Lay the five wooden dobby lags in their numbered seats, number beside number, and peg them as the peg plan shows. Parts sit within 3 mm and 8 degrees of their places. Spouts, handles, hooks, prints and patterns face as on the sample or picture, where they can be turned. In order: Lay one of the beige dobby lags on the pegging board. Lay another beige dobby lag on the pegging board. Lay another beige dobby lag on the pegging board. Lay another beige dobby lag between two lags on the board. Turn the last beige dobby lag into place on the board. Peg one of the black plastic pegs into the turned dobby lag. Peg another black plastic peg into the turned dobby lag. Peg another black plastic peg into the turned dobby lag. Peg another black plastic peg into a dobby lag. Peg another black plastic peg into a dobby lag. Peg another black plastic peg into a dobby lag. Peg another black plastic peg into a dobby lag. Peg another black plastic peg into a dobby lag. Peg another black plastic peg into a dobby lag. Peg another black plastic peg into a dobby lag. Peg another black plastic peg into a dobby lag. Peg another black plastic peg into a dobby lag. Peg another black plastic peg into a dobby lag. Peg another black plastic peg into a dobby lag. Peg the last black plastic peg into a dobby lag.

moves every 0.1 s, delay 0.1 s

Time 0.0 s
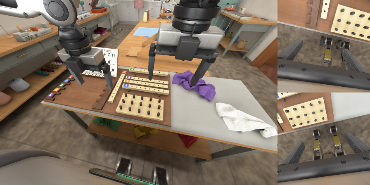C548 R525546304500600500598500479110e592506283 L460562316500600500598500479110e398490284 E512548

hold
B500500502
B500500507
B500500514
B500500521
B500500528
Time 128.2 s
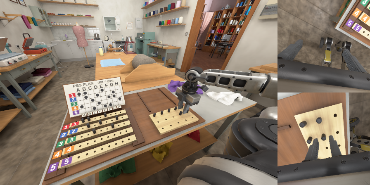C533 R563595349500600500536500407028e611532297 L411567255500600500581500559110e393494188 E464533

R499513500
R499516500
R500514500
R500508500
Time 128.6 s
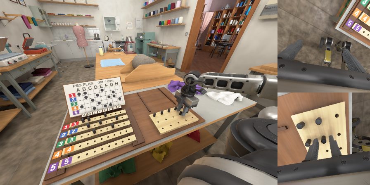C533 R562601349500600499536499407028e611532298 L411567255500600500581500559110e393494188 E464533

hold
R500500500
R500500500501500500472
hold
hold
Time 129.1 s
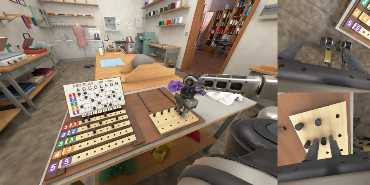C533 R562602349500600500536500407018e611532298 L411567255500600500581500559110e393494188 E464533

hold
R500498500
R500489500
R498480499e502502497
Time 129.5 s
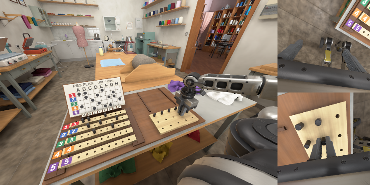C533 R562601349500600500536500407012e611532298 L411567255500600500581500559110e393494188 E464533

R488474497e499505503
R474475494
R460484491499500500500
R451495489
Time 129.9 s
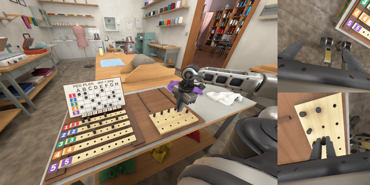C533 R555591347500600501536500407012e610533299 L411568255500600500581500559110e393495188 E464533

R448500489
R447500489
R447500488
R447500489
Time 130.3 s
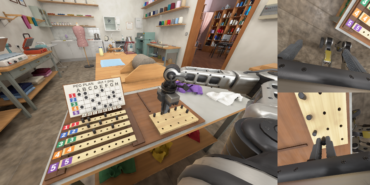C533 R532591343500600500535500407012e600536313 L411568255500600500581500559110e393495188 E464533

R447500489
R447500489
R447500488e453503528
R448500488
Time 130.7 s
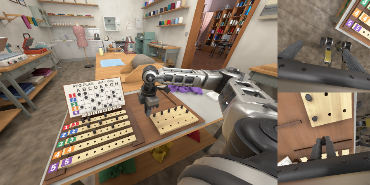C533 R509591338500600500535500406012e583539328 L411568255500600500581500559110e393495188 E464533

R448500489
R448500489
R448501489
R451503489
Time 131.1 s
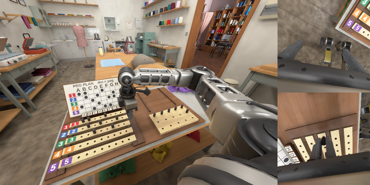C533 R487591333500600500535500406012e561540337 L411567255500600500581500559110e393494188 E464533

R467510493
R484517497
R495513499
hold
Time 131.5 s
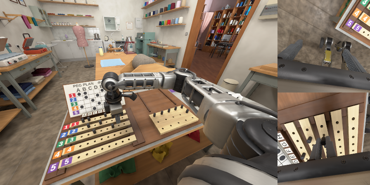C533 R474596330500600500535500406012e546543339 L411567255500600500581500559110e393494188 E464533

hold
R501500500
hold
hold
hold
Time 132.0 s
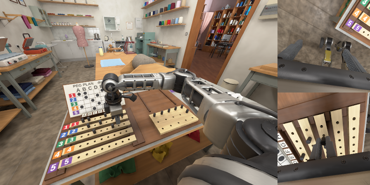C533 R474596330500600500535500407012e546544338 L411567255500600500581500559110e393495188 E464533

R501500500
hold
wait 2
R499504500
R499509500
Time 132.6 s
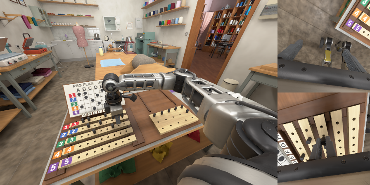C533 R475596330500600500535500406012e546544338 L411567255500600500581500559110e393495188 E464533

R499510500
R500509500
R500509500
R500512500
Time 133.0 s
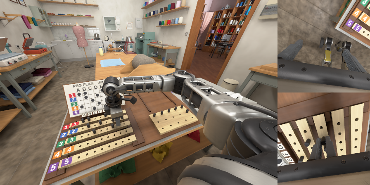C533 R474600330500600500536500407012e546545338 L411567255500600500581500559110e393495188 E464533

R500514500
R500514500
R501513500
hold
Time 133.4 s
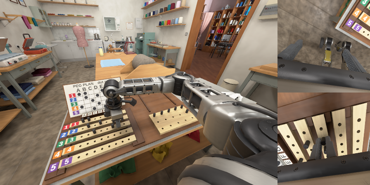C533 R474602330500600500536500407012e546547338 L411567255500600500581500559110e393495188 E464533

hold
R501506500
R501502500499500499516
hold
R500501500500500500500
